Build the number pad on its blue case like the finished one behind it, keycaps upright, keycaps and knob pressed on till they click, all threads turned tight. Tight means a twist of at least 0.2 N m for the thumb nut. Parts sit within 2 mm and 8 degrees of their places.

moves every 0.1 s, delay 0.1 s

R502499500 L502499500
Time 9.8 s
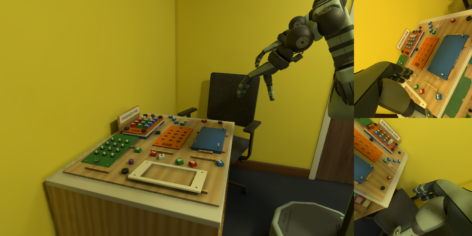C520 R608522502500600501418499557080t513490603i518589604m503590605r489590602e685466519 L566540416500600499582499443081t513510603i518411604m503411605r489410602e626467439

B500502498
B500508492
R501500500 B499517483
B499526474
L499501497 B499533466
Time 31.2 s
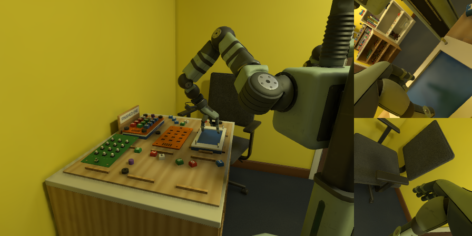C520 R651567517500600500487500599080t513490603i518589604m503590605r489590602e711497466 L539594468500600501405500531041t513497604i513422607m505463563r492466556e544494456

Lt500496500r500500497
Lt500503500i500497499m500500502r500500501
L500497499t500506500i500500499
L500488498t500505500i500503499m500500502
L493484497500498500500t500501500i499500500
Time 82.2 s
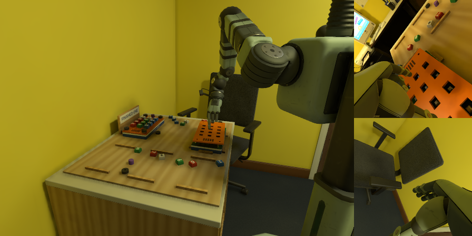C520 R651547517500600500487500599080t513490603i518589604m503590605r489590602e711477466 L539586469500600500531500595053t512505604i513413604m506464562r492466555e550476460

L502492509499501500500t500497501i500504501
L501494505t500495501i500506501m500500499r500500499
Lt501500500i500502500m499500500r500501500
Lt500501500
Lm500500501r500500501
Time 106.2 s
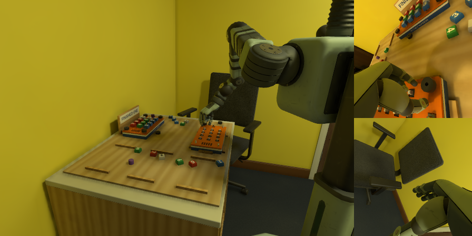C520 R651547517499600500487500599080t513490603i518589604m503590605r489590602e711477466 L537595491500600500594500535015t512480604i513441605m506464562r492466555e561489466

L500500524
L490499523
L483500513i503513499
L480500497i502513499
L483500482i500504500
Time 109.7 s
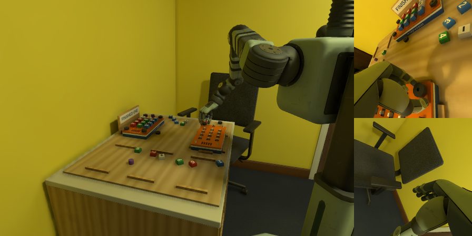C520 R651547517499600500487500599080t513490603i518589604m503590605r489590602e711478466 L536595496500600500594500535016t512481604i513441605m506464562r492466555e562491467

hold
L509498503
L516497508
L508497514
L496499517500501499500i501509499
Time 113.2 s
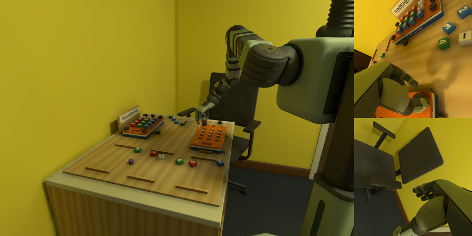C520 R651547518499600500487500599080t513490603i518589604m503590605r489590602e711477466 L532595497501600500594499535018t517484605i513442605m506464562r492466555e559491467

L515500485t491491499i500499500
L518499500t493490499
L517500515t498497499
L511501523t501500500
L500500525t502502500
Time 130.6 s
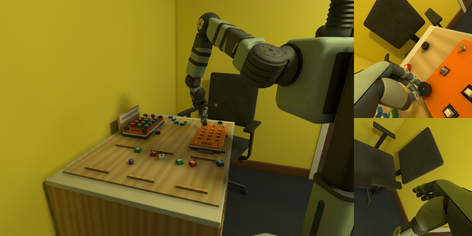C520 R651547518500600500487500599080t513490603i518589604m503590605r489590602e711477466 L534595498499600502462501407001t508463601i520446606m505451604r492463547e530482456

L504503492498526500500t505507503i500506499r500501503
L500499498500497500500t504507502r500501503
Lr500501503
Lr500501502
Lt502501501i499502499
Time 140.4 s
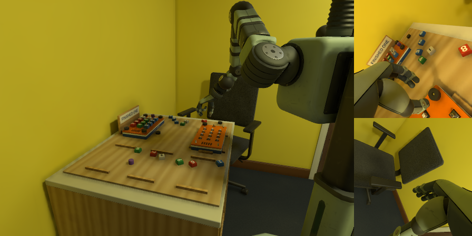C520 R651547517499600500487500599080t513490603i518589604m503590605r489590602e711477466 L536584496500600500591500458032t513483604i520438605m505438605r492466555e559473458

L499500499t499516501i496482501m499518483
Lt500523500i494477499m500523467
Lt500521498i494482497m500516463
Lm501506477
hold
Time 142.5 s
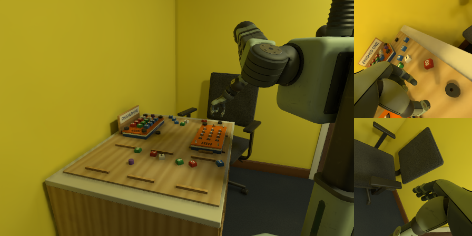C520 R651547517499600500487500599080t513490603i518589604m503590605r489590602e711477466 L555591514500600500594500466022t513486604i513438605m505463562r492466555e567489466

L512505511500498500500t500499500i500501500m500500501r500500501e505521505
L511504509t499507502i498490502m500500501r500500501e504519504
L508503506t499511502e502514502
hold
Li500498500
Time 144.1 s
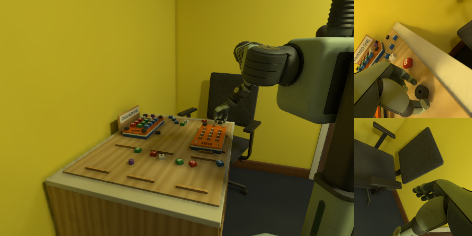C520 R651547517499600500487500599080t513490603i518589604m503590605r489590602e711477466 L561603520500600500595500469021t513484604i513438605m505463562r492466556e570507469

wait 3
Lt500498500i500502500
L499499499t500495500i500505500
Lt500495500i500505500
Lt500496500i500505500
Lt500496500i500505500
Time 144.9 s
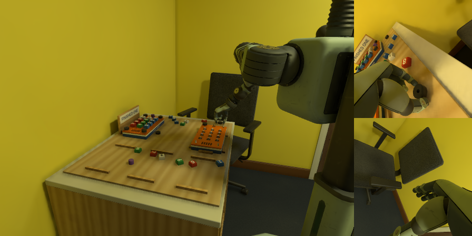C520 R651547517499600500487500599080t513490603i518589604m503590605r489590602e711477466 L561603520500600500595500469015t513480604i513441605m505463562r492466556e570507469

Lt500496500i500505500
Lt500501500i500502500
Lt500495499i500506498r500500499
Lt501489497i501511496m500500497r500500498
L499497498t501485496i502513496r500500497
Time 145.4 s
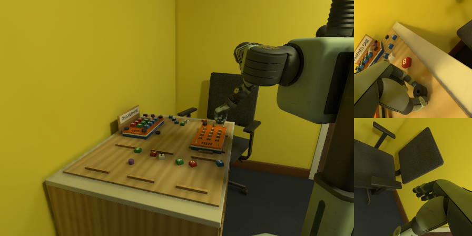C520 R651547517499600500487500599080t513490603i518589604m503590605r489590602e711477466 L561603521500600500595500469011t513478605i513446605m505463562r492466555e570507469

L499485495
L498473489t501485496i502513496m500500497r500500498
L497473473500502500500r500500498
L496479458499504500500m500500497r500500498
L495486449500505500500
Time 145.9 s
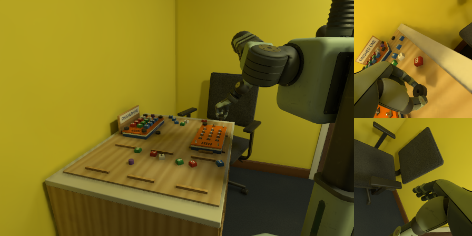C520 R651547518499600500487500599080t513490603i518589604m503590605r489590602e711477466 L560594513500600500594500467010t512477604i513446605m505463557r492466552e566497468

L495491448500505500500m500500498r500500498
L495495454499504500500
L496496462499503500500m500500498r500500498
L498498477
hold
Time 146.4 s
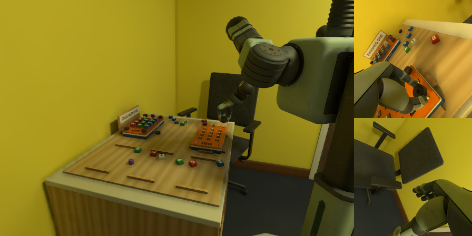C520 R651547517499600500487500599080t513490603i518589604m503590605r489590602e711477466 L559589490500600500591500460010t512477604i513446605m505463554r492466549e559484464

Lm500499499r500499499
hold
hold
L497501499
L496503500501500499500r500499499
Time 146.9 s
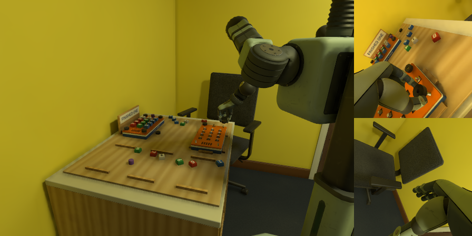C520 R651547517499600500487500599080t513490603i518589604m503590605r489590602e711477466 L558589489500600500591500460010t512477604i513446605m505462553r492465548e559484464

L496504501502500498500
L497503501
L498503500
L500503499
L500504498
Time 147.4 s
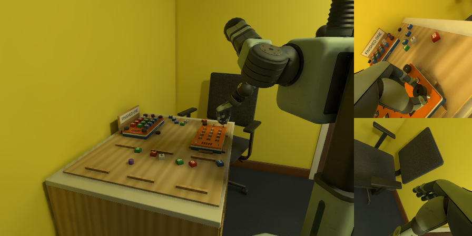C520 R651547517500600500487500599080t513490603i518589604m503590605r489590602e711477466 L557592490502600501591499460010t512477604i513446605m505462553r492464547e557485465

L499504499
L499505499
L499500499
hold
L499500499
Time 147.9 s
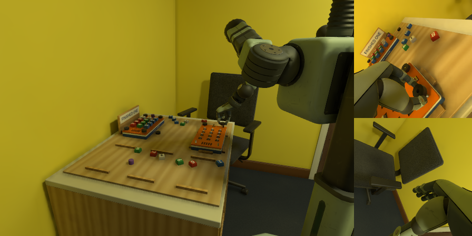C520 R651547517499600500487500599080t513490603i518589604m503590605r489590602e711477466 L557593490502600501591499460010t512477604i513446605m505462553r492464547e557486465

hold
hold
hold
hold
L500499498501500499500
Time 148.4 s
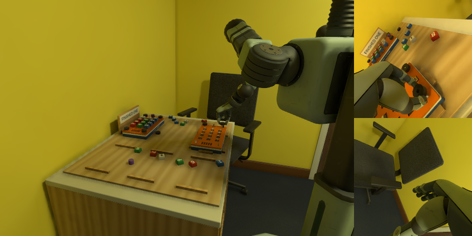C520 R651547517499600500487500599080t513490603i518589604m503590605r489590602e711477466 L557593490502600501591499460010t512477604i513446605m505462553r492464547e557486465

L500498497502500499500
L500498498
L500499499
L500501499
L500503499
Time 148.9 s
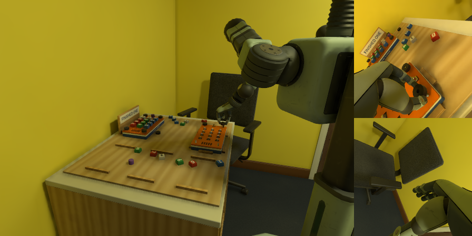C520 R651547517499600500487500599080t513490603i518589604m503590605r489590602e711477466 L558592489503600503591499460010t512477604i513446605m505462553r492464547e557486465

L499504499
L499499499
hold
hold
hold
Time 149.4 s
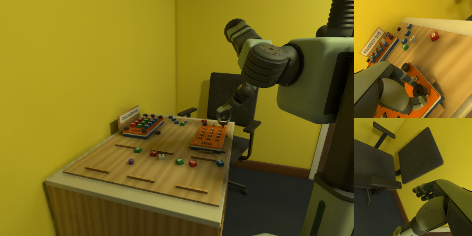C520 R651547517499600500487500599080t513490603i518589604m503590605r489590602e711477466 L558593490503600503591499460010t512477604i513446605m505462553r492464547e557486465

hold
hold
hold
L499499499500500499500
L499498499
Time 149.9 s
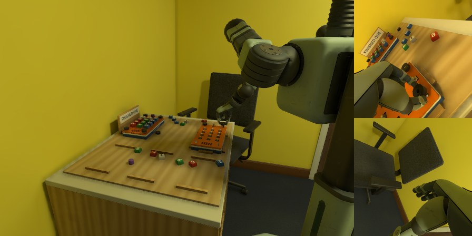C520 R651547517499600500487500599080t513490603i518589604m503590605r489590602e711477466 L558593490503600503591499460010t512477604i513446605m505462553r492464547e557486465

L499499499500500499500
L499501498
hold
L501501499
hold
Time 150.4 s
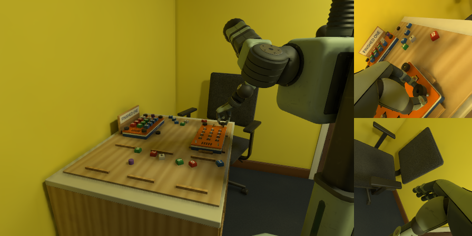C520 R651547517499600500487500599080t513490603i518589604m503590605r489590602e711477466 L557593489504600503591498460010t512477604i513446605m505462553r492464547e556486465

L501500500
L500500501
L499500501
L497500500
L497500499
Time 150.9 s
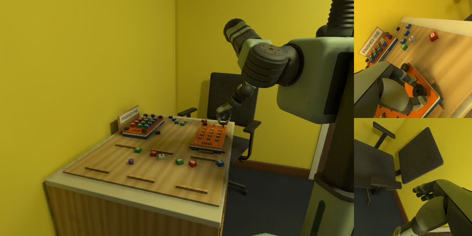C520 R651547517499600500487500599080t513490603i518589604m503590605r489590602e711477466 L558593490504600503591497460010t512477604i513446605m505462553r492464547e557486465

L497500498
L498500497
L499500497
L501500497
L501501498
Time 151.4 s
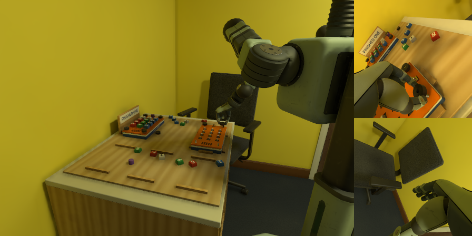C520 R651547517499600500487500599080t513490603i518589604m503590605r489590602e711477466 L557593490504600503591498460010t512477604i513446605m505462553r492464547e556486465

L500502499
L500504500
L500506500
L499499499
hold
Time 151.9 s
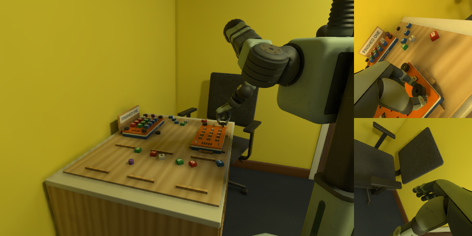C520 R651547517499600500487500599080t513490603i518589604m503590605r489590602e711477466 L557593490504600503591498460010t512476604i513446605m505462553r492464547e556487465

hold
L500500499
hold
hold
L500500499
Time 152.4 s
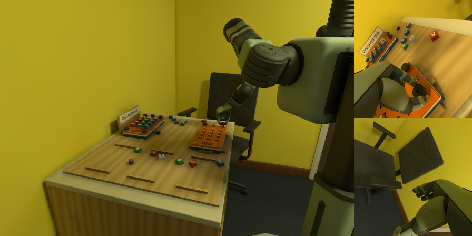C520 R651547517499600500487500599080t513490603i518589604m503590605r489590602e711477466 L557593490504600503591498460010t512477604i513446605m505462553r492464547e556486465

L501499499
L502498499501500501500
L501500498
L501501498501500500500
L500501499
L500500501
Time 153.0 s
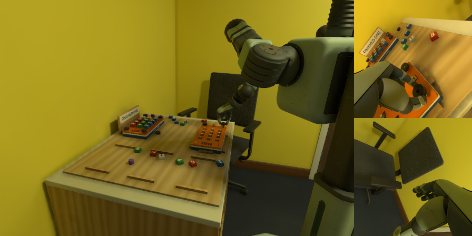C520 R651547517499600500487500599080t513490603i518589604m503590605r489590602e711477466 L558593489503600504591499460010t512477604i513446605m505462553r492464547e558486465

L498499501
L497499501
L497499500
L496499499
L496499498
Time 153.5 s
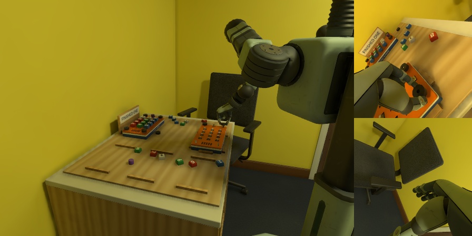C520 R651547517499600500487500599080t513490603i518589604m503590605r489590602e711477466 L558593490503600504591498459010t512477604i513446605m505462553r492464547e557486465

L497500498t503485496i502512497r499499500
L499500497
L500499497
L501499498
L502500499
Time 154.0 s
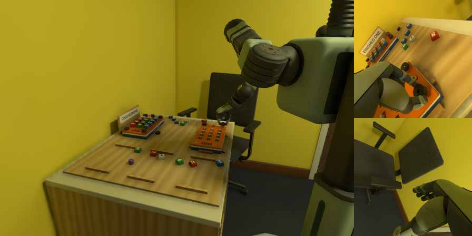C520 R651547517499600500487500599080t513490603i518589604m503590605r489590602e711477466 L558593489503600504591499460010t514477604i513446606m505462553r491464547e557486465

L501501500
L499502501
L498504500
L499505499
L499504499
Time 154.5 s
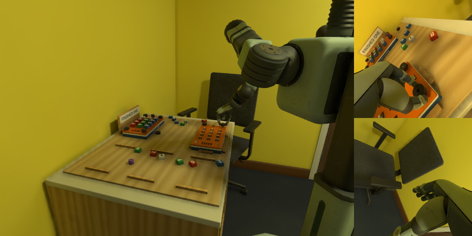C520 R651547517499600500487500599080t513490603i518589604m503590605r489590602e711477466 L558594490503600504591499460010t514476604i513445606m505462553r491464547e558487465

L499502500
Lt500486496i502513496
L499500499
hold
hold
hold
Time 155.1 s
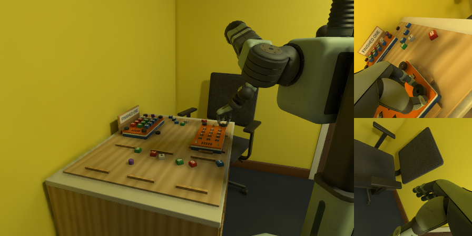C520 R651547517499600500487500599080t513490603i518589604m503590605r489590602e711477466 L558595490503600504591499460010t513477604i513446605m505462553r491464547e558488466

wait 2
L499500500500516500500
L499500500500531500500
L499500500501537500500
L499500500501537500500
L499500500500536500500
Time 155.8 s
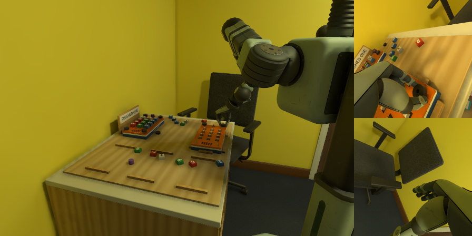C520 R651547517499600500487500599080t513490603i518589604m503590605r489590602e711477466 L558595490504600502571499430010t513477604i513446605m505462553r491464547e553485464

L499500500500537500500
L499500499500537500500e459492484
L499500500501534500500e475491487
L500499500501522500500
hold
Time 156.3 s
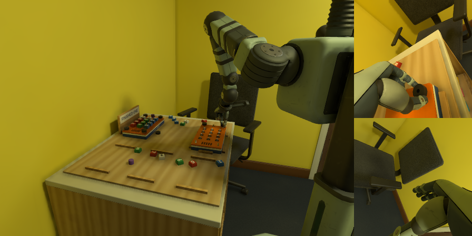C520 R651547517500600500487500599080t513490603i518589604m503590605r489590602e711477466 L558595490505600499513498401010t513477605i513446605m505462553r491464547e535480457

L499500500500502500500
hold
hold
L501499488500498500500t499489497i501509497
L503499479500497500500t500496499i501503499
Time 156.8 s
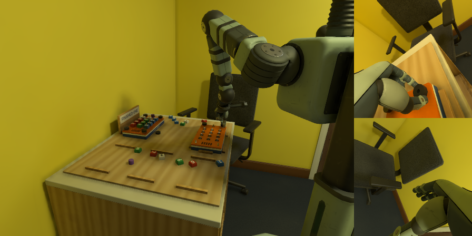C520 R651547517499600500487500599080t513490603i518589604m503590605r489590602e711477466 L558595490505600499505499400011t514477605i513446605m505462553r491464547e534480456

L511499484t500502500i500502500
L518499494i501506499
L515500505499500501500t500506501
L504500515499500502500i501506499
L490500520500500502500t500504500i500498499m500501503r500501502
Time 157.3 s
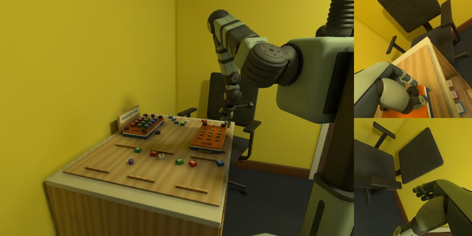C520 R651547517500600500487500599080t513490603i518589604m503590605r489590602e711477466 L563594487504600500507499400012t513477604i513443606m505462553r491464547e541479459

L479501517500500502500i500496500m500502504r501502505
L475501507500500502500m500500505r501502505
L474500497501500502500t495497499m500500505r500501504
L480500487t489493500
L492500481501500501500t488489499
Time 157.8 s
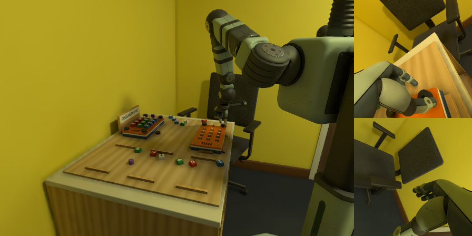C520 R652547517499600500487500599080t513490603i518589604m503590605r489590602e711477466 L556595492501600499507499400026t522490605i513440605m505463558r492466552e536479457

L509501478t496495500r500500501
L522499482t500499500m500500501r500500502
L526499491m500500502
L526500500i501505499
L517500510i502512499
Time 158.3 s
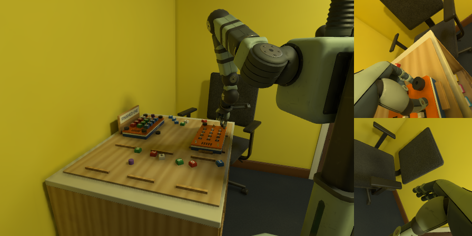C520 R651547518500600500487500599080t513490603i518589604m503590605r489590602e711477466 L559595485500600500508500400021t512480604i511431606m505463561r491466554e541479459

L503499518i501510499
L488499520t500501500i500502500
L478500516i500499500
L475500506r500500501
L473500497
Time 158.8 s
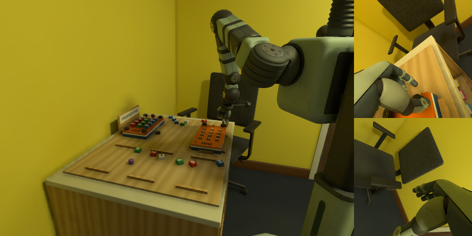C520 R651547517499600500487500599080t513490603i518589604m503590605r489590602e711477466 L560595493501600499507499400019t518485605i513441605m505463562r491466555e541479459

L480500488t491491499
L494500481t492488498
L511500478t498496499
L522499482t500500501
L526499491t502502501
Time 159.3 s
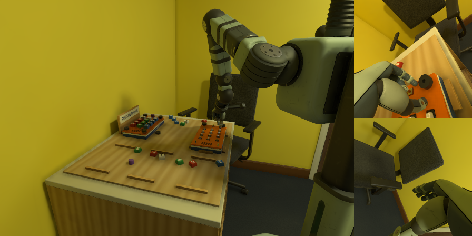C520 R651547518500600500487500599080t513490603i518589604m503590605r489590602e711477466 L555595486500600500507500400015t511479604i513441605m505463562r491466556e536479457

L526500501
L517500510i503512500
L504499517i502511500
L488499519i500503500
L477500517i499499500
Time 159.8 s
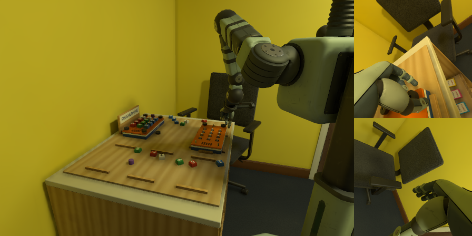C520 R652547517499600500487500599080t513490603i518589604m503590605r489590602e711477466 L564595489500600500507500400016t513481605i513442606m505463562r491466556e546479460

L475500507
L474500497t494495499
L481500488t491491499
L494500481t492488499
L510500478t498496500
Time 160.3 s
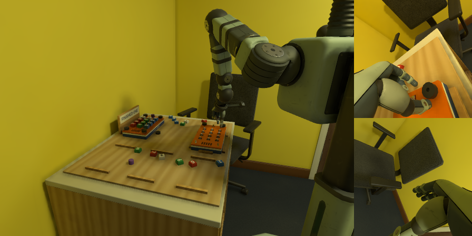C520 R651547517499600500487500599080t513490603i518589604m503590605r489590602e711477466 L553595491500600500508500400019t514483605i513441606m505463562r491466556e536479457

L521499482t499500500
L526499491t501502500
L527500501
L518500510t501501500i502512499
L504499517i502511499
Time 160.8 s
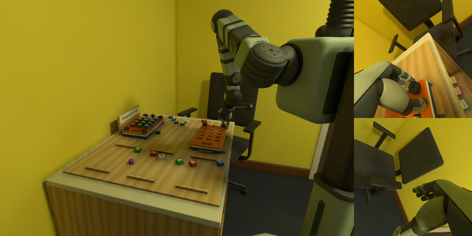C520 R651547518500600500487500599080t513490603i518589604m503590605r489590602e711477466 L562595486500600500508500400020t512481604i511433606m505463562r491466556e545479460

L488499520i501503499
L478500516i500499500
L474500507
L474500498
L481500488t491490499
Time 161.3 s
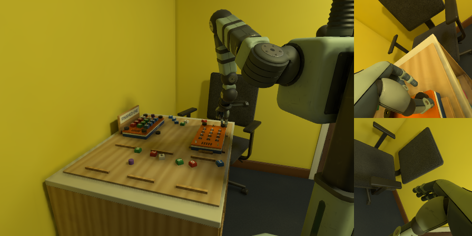C520 R651547517499600500487500599080t513490603i518589604m503590605r489590602e711477466 L558595493501600499507499400024t521489605i513441605m505463562r491466556e540479459

L495500481t493489498
L510500478t498497499
L521499481t501500500
L525499491
L527500501t501501501
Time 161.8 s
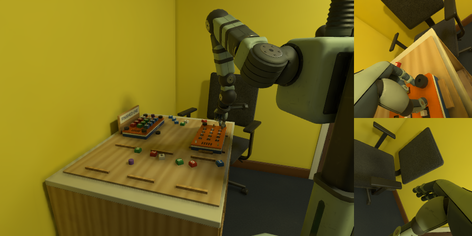C520 R651547517500600500487500599080t513490603i518589604m503590605r489590602e711477466 L556595485499600500508500400017t511480604i511436606m505463562r491466556e540479458

L518500510i502512499
L504499517i502512499
L489499520i500503500
L478500516i500499500
L474500506
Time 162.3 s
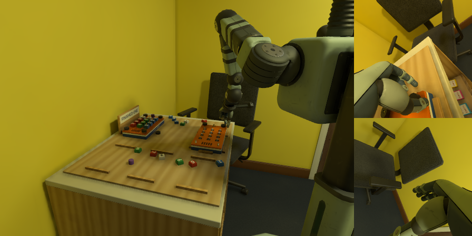C520 R652547517499600500487500599080t513490603i518589604m503590605r489590602e711477466 L562595492500600500507500400016t513481605i513443605m505463562r491466556e545479460

L474500498t495496499
L481500489t491491498
L495500481t493489498
L510500478t499497499
L521499481t501500500
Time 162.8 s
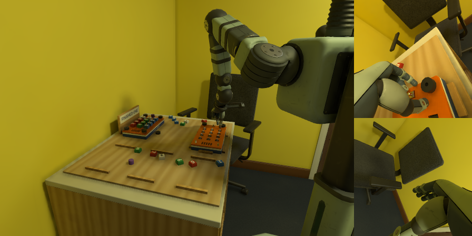C520 R651547518500600500487500599080t513490603i518589604m503590605r489590602e711477466 L553596489500600500508499400016t512480604i513440605m505463562r491466556e537479457

L525499491t502502501
L526500501i501505500
L518500510i502513500
L504499517i502512499
L489499520i501503500
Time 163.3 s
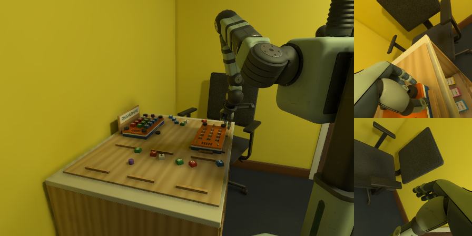C520 R651547518499600500487500599080t513490603i518589604m503590605r489590602e711477466 L563595487500600500507500400018t513481605i512439606m505463562r491466556e547479460

L478500517i500499500
L475500506
L474500497t495495499
L481500488t491491499
L495500481t493489498
